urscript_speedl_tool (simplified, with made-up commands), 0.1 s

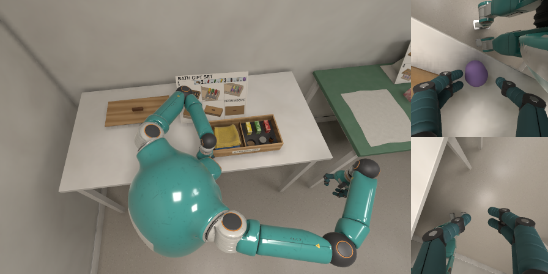R 554 925 270, 0 100 1, 66 1 -75, 30, tips 0 -24 145, 12 23 147, -12 23 147. L -38 1041 444, -16 99 -3, -84 -16 -51, 58, tips 0 38 145, 12 -37 146, -12 -37 146. Base. Camera 1101, -1 86 50, 100 2 0

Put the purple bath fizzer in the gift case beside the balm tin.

right: speedl(in_tool([0.000, 0.000, 0.000, 0.00, 0.00, 0.00]), a=5)
right: rq_move(194)
right: set_thumb([0.000, 0.000, 0.000])
right: set_index([0.000, 0.000, 0.000])
right: set_middle([0.000, 0.000, 0.000])
left: speedl(in_tool([0.002, -0.006, 0.041, 0.12, 0.00, 0.09]), a=5)
left: rq_move(136)
left: set_thumb([0.000, 0.000, 0.000])
left: set_index([0.000, 0.000, 0.000])
left: set_middle([0.000, 0.000, 0.000])
set_base([0.000, 0.000, 0.00])
